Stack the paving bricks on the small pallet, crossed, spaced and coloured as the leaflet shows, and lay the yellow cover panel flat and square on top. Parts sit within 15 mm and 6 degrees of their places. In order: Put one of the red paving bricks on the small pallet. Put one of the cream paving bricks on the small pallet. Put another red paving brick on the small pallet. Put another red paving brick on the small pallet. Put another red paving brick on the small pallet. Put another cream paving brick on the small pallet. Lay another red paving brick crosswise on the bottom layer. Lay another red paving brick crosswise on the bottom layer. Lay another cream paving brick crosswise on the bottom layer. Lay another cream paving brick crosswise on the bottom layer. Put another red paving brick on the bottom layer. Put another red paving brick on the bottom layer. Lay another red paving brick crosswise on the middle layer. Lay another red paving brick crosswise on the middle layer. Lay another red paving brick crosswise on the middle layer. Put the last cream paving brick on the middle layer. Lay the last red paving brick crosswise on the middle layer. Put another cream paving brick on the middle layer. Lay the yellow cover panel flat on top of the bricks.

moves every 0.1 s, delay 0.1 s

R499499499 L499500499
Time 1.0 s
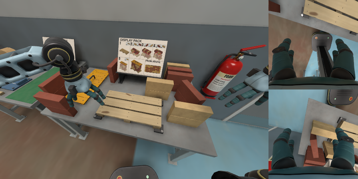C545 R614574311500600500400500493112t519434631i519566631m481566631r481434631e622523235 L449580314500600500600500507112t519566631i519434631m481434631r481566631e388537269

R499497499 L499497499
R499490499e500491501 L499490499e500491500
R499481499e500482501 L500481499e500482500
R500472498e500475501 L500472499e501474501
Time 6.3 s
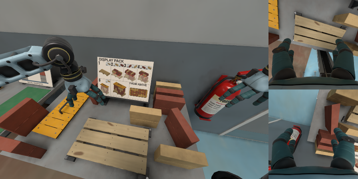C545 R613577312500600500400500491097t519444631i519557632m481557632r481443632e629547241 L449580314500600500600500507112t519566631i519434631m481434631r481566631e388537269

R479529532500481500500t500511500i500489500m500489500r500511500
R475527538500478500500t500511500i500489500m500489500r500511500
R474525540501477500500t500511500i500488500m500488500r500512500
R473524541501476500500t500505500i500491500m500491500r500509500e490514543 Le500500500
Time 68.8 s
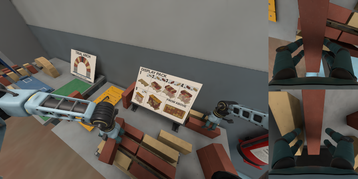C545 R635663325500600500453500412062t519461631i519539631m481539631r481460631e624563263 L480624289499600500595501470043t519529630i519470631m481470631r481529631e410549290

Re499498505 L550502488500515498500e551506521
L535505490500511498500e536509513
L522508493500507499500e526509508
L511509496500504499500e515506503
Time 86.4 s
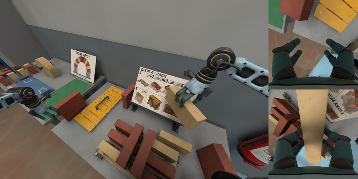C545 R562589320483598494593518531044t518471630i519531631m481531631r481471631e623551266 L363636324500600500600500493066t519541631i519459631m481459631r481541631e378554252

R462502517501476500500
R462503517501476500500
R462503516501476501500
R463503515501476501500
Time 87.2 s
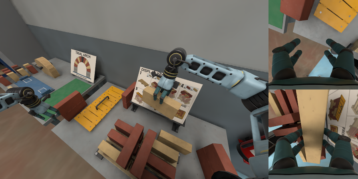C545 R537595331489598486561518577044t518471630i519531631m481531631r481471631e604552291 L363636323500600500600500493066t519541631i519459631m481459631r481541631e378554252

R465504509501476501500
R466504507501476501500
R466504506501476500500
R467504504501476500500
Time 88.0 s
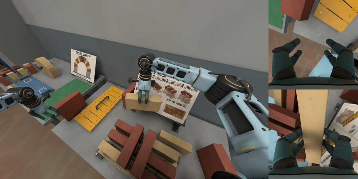C545 R512604335499598482505518598044t518471630i519531631m481531631r481471631e578555305 L363636323500600500600500493066t519541631i519459631m481459631r481541631e378554252

R472505491501476500500e470501506
R472505488500476500500e469504505
R473505484500476500500e473504503
R473505481500476501500e473502503
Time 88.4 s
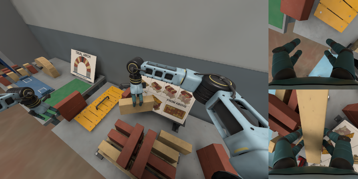C545 R502608332504598483477518596044t518471630i519531631m481531631r481471631e569556306 L364636323500600500600500493066t519541631i519459631m481459631r481541631e378554252

R475505477501476501500e476503502
R476506474501476501500e478503501
R477506470500476500500e478505500
R478507467500476500500e478503500
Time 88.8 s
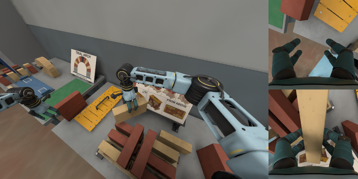C545 R495612326508598485454517587044t518471630i519531631m481531631r481471631e564558307 L364636323500600500600500493066t519541631i519459631m481459631r481541631e378554252

R479509462500475500500e481505499
R481511458500476500500e481505499
R482513453500476500500e482507498
R484515451500477501500e483510497
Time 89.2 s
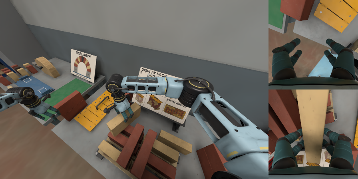C545 R487618311513598488429518568044t518471630i519531631m481531631r481471631e556560306 L364636323500600500600500493066t519541631i519459631m481459631r481541631e379554252

R487517453500479501500e483509497
R490519458500482500500e484511496
R493519468499487500500e485511496
R496517478499492500500e491509497
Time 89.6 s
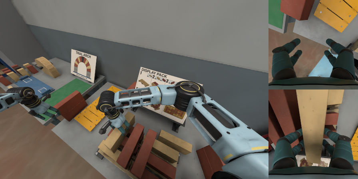C545 R483627297515598492415517550044t518471630i519531631m481531631r481471631e551565306 L364636324500600500600500493066t519541631i519459631m481459631r481541631e379554252

R499514488e494507498
R500510494e495506498
R501503497500499500500e498502499
Re498499500
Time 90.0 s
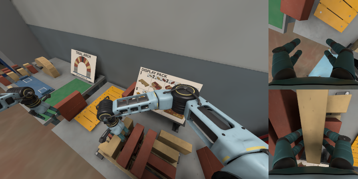C545 R482632295515598492414518547044t518471630i519531631m481531631r481471631e549567305 L364636324500600500600500493066t519541631i519459631m481459631r481541631e379554252

hold
R500498499500500500500
hold
hold
hold
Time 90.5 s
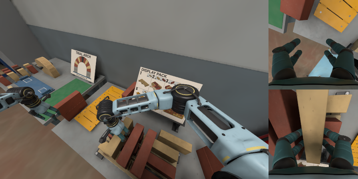C545 R482632295515599492413517547044t518471630i519531631m481531631r481471631e549567305 L364636324500600500600500493066t519541631i519459631m481459631r481541631e378554253

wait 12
R501497499t500526491i500458481m500459481r500540481
R501501499t500512497i500480495m500480495r500519495
Rt500499500i500501500m500501500r500499500
R501499499t500498500i500503500m500503500r500498500
R500495500t500497500i500505500m500505500r500497500
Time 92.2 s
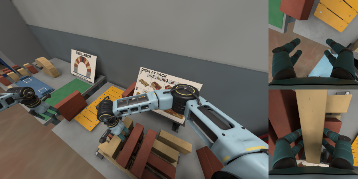C545 R482632295515599492413517547048t518468630i519531631m481532631r481468631e549567305 L364636324500600500600500493066t519541631i519459631m481459631r481541631e378554253

R500489500t500494500i500508500m500508500r500493500
R501484500t500493501i500506500m500506500r500492500
R502480499t501494501r500493500
R504476499500501500500t501498501r500498500
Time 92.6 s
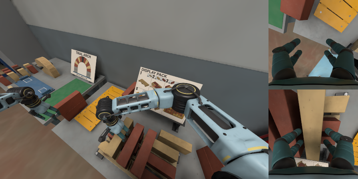C545 R482628295515599492413517547062t518460631i519539631m481539631r481460631e550565306 L364636324500600500600500493066t519541631i519459631m481459631r481541631e379554253

R508474501500503500500
R518477505501508501500t500501500r500502500
R529481509501512502500
R540487515502518503500r500501500
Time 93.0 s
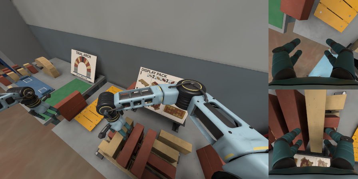C545 R487620297513599492417515553063t519460631i519539631m481539631r481461631e556562307 L364636324500600500600500493066t519541631i519459631m481459631r481541631e379554253

R547492519503521504500
R550496523503523504500
R551498525504523503500
R550498526504523503500
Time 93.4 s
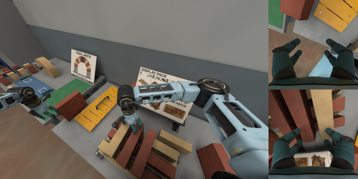C545 R502618304506600493432509573062t519461631i519539631m481539631r481461631e575560306 L364636324500600500600500493066t519541631i519459631m481459631r481541631e378554253

R550499525504523503500
R551499523504524502500
R552501521505524502500
R553501519504524501500
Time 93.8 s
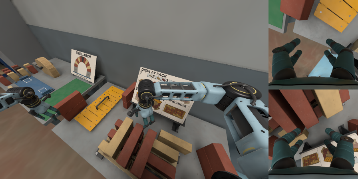C545 R519618313501600497455503589062t519461631i519539631m481539631r481461631e594560299 L363636324500600500600500493066t519541631i519459631m481459631r481541631e378554253

R553502515503523501500
R554503510502523500500
R555504504501523499500
R554504498500522499500
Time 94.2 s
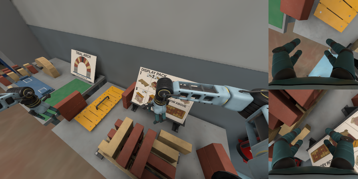C545 R534619317499600500478500597062t519461631i519539631m481539631r481461631e605559292 L363636324500600500600500493066t519541631i519459631m481459631r481541631e378554253

R551504493500520499500
R543505490500517499500
R533506490500513499500
R520504493
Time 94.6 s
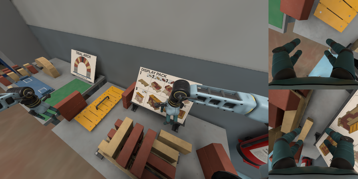C545 R550620316500600500500500600062t519461631i519539631m481539631r481461631e616559279 L363636324500600500600500493066t519541631i519459631m481459631r481541631e378554253

R509502496
hold
hold
hold
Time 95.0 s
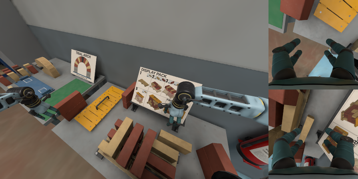C545 R554621315500600500505500600062t519461631i519539631m481539631r481461631e619558275 L363636324500600500600500493066t519541631i519459631m481459631r481541631e378554253

hold
hold
hold
R502500499
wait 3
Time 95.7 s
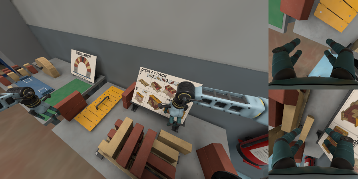C545 R554621314500600500505500600062t519461631i519539631m481539631r481461631e619558275 L363636324500600500600500493066t519541631i519459631m481459631r481541631e378554253

B500501499
B498506493
B496517481
B494529466
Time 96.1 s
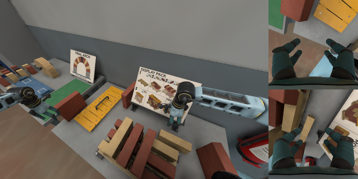C545 R554622314500600500505500600062t519461631i519539631m481539631r481461631e619558275 L363635324500600500600500493066t519541631i519459631m481459631r481541631e378554252

R496498498 B492541454
B490549444
B489556437
B489559433
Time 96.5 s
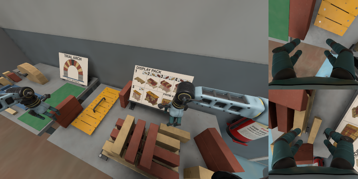C545 R554621315500600500505500600062t519461631i519539631m481539631r481461631e619558275 L363636324500600500600500493066t519541631i519459631m481459631r481541631e378554253

B489559432
B489556435
B490551441
B491544450
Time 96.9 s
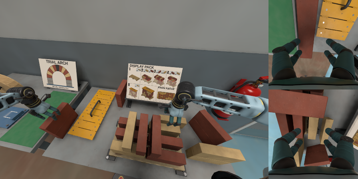C545 R554621315501600500505500600062t519461631i519539631m481539631r481461631e620558275 L364636324500600500600500493066t519541631i519459631m481459631r481541631e379554254

B493534461
B495522475
B498510489
hold
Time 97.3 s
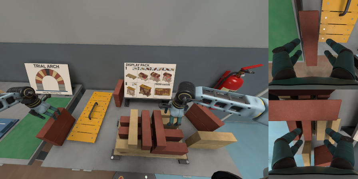C545 R555621315501600500505500600062t519461631i519539631m481539631r481461631e621558275 L364636324500600500600500493066t519541631i519459631m481459631r481541631e380554254

hold
hold
hold
hold
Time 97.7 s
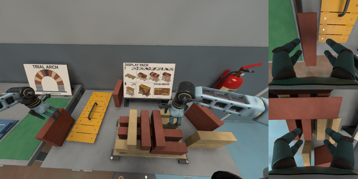C545 R554621314500600500505500600062t519461631i519539631m481539631r481461631e619558275 L363635324500600500600500493066t519541631i519459631m481459631r481541631e378554253

hold
hold
hold
R505509504t500498500i500502500m500502500r500498500 L498501494500499500500
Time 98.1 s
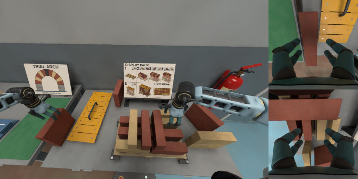C545 R554621315500600500505500600062t519461631i519539631m481539631r481461631e619558275 L363636324500600500600500493066t519541631i519459631m481459631r481541631e378554253

R508518510 L495503489500498500500
R516526522 L492505485
R524529533500499501500 L493505486500498500500
R531530542 L496503490
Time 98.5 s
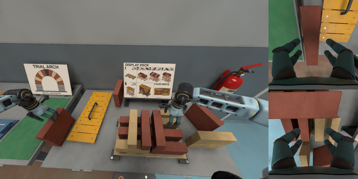C545 R557627320500600500505500600066t519459631i519540631m481541631r481459631e619560275 L361637321500600500600500495066t519541631i519459631m481459631r481541631e378554251

R534530547 L498501495
R535531548501499500500
R534532548
R532536545
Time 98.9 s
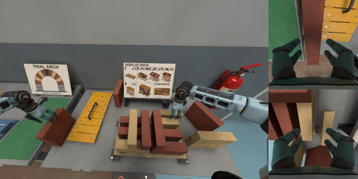C545 R569639337499600498503502600066t519459631i519541631m481541631r481459631e615564280 L360638319500600500600500496066t519541631i519459631m481459631r481541631e377555249

R530540541 L501499499
R524544533
R518546524
R511542514
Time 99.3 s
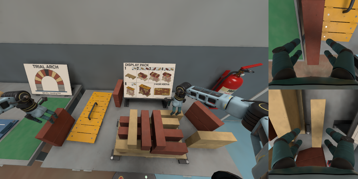C545 R578654350499600498503502600066t519459631i519541631m481541631r481459631e608570286 L360638319500600500600500496066t519541631i519459631m481459631r481541631e377555249

R506533506502499499500
R503520502
hold
R501503499
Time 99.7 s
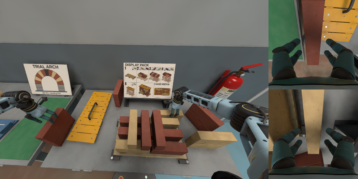C545 R579662351500600499502501600066t519459631i519541631m481541631r481459631e605574287 L361638319500600500600500496066t519541631i519459631m481459631r481541631e377555249

hold
hold
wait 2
R500509499t500505500i500495500m500495500r500505500
R500518499
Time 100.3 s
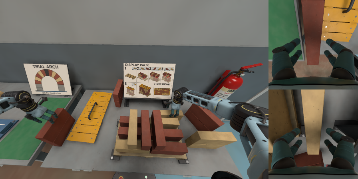C545 R579663351500600500502500600066t519459631i519541631m481541631r481459631e605574287 L361638319500600500600500496066t519541631i519459631m481459631r481541631e377555249

R500522499t500505500i500495500m500495500r500505500
R500518500t500505500i500495500m500495500r500505500
R501511499t500505500i500495500m500495500r500505500
Rt500505500i500495500m500495500r500505500
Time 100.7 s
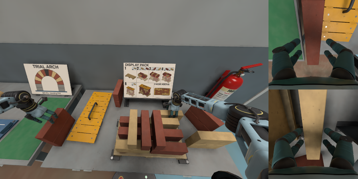C545 R579670351500600499502501600053t519466631i519535631m481535631r481465631e602578288 L361638319500600500600500496066t519541631i519459631m481459631r481541631e377555249

Rt500505500i500495500m500495500r500505500
Rt500500499i500495500m500495500r500505500
Rt500506499i500491499m500491499r500509499
Rt500518495i500473492m500473492r500527492
Rt500530490i500458481m500458481r500542481
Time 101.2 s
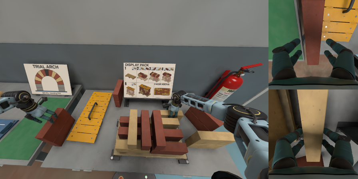C545 R579671351500600500502500600046t519469631i519531631m481531631r481469631e602578288 L361638319500600500600500496066t519541631i519459631m481459631r481541631e377555249

R501497499t500532487i500454476m500454476r500546476
R501487499
R501473499
R500453498500502501500
R497435497501504501500e521470492
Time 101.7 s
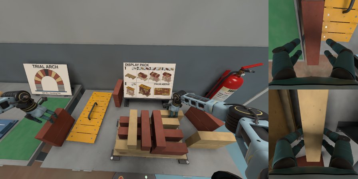C545 R579668350500600499502501600043t519471630i519530631m481530631r481470631e604575286 L360637319500600500600500496066t519541631i519459631m481459631r481541631e376554248

R496419492501506500500e522469491
R495416490500509500500e521469488
R494418486500513500500e519472487
R493425482500517501500e517475486
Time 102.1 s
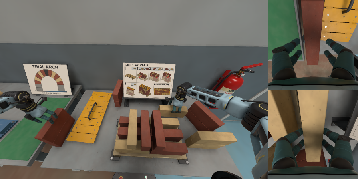C545 R578644348500600500510500599043t519471630i519530631m481530631r481470631e612565282 L360637319500600500600500496066t519541631i519459631m481459631r481541631e376555248

R492434478500520500500e514478487
R492443475500522500500e512482487
R492456473500523500500e510489487
R493468472500523500500e510491486
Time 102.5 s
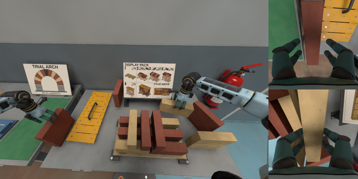C545 R576625341500600500533500595043t519471630i519530631m481530631r481470631e617559276 L360637319500600500600500496066t519541631i519459631m481459631r481541631e376554248

R494479472499524501500e509494486
R494486472499524501500e507496488
R494489472500524501500e507497487
R493492472500524500500e507498487
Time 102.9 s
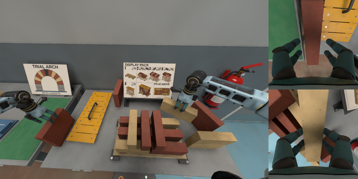C545 R574620334500600500555500584043t519471630i519530631m481530631r481470631e620557272 L360637319500600500600500496066t519541631i519459631m481459631r481541631e376554248

R493494472500524500500e506497488
R492496472500524500500e505498489
R491496473500523500500e504499490
R490497473500523500500e504499491
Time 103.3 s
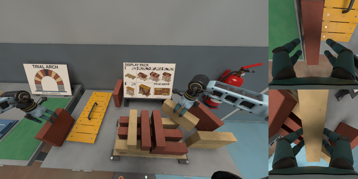C545 R572621324500600500578500562043t519471630i519530631m481530631r481470631e623557266 L360637319500600500600500496066t519541631i519459631m481459631r481541631e376554248

R489497474500523500500e503500492
R487498475500523500500e502500495
R485497476500523500500e501501497
R483498477500523500500e500501500
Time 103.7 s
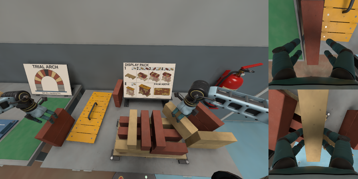C545 R568622316500600500592500539043t519471630i519530631m481530631r481470631e624557264 L360637319500600500600500496066t519541631i519459631m481459631r481541631e376555249

R481498478500523501500e497501504
R479499480500523501500e496502507
R479501483500521501500e496502509
R481503486499517500500e495502512
